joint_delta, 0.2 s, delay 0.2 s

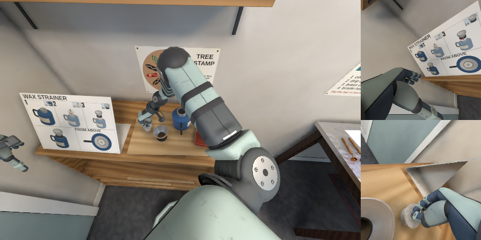R joints 118 8 -17 90 -46 -7 -53, 540 -209 65, -1 0 -100, 59 81 0, 1, tips 14 31 104, 17 41 104, 3 48 106, -11 39 102. L joints 136 37 64 107 68 -1 -21, 533 174 297, 0 0 -100, -100 0 0, 81, tips 13 10 103, 18 -89 104, 3 -89 105, -11 -90 102. Torso joints 794. Base. Head -44 52. Camera 110 -52 660, 44 -42 -79, -69 -72 0

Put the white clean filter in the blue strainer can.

R674471451628522499600499t499510497i501498499m500491496r500500500 L500500500501500500501500 B500500500
